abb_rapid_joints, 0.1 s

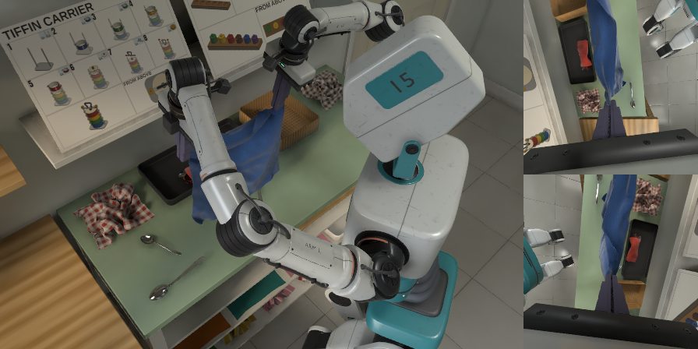R joints 143 21 -99 85 -56 104 -3, 415 -100 1190, 22 -10 -97, 89 -39 24, 2. L joints 130 26 -95 63 -66 104 -72, 532 167 1192, 22 -10 -97, -89 39 -24, 2. Torso joints 291. Base. Camera 51 764 1942, 29 -61 -74, -90 -43 0
T_ROB_R: MoveAbsJ [142.9,20.7,-98.9,84.5,-55.8,104.4,-3.2], vmax, fine, tool0;
T_ROB_R: g_MoveTo 1.8;
T_ROB_L: MoveAbsJ [130.3,25.7,-95.2,63.3,-66.1,103.6,-72.5], vmax, fine, tool0;
T_ROB_L: g_MoveTo 1.8;
Set_torso [290.7];
Set_base [0.0,0.0,0.0];

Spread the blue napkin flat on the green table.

T_ROB_R: MoveAbsJ [143.0,21.4,-98.8,85.3,-55.8,104.5,-3.2], vmax, fine, tool0;
T_ROB_R: g_MoveTo 0.0;
T_ROB_L: MoveAbsJ [130.3,25.7,-95.2,63.3,-66.1,103.7,-72.5], vmax, fine, tool0;
T_ROB_L: g_MoveTo 2.9;
Set_base [0.0,0.1,0.0];
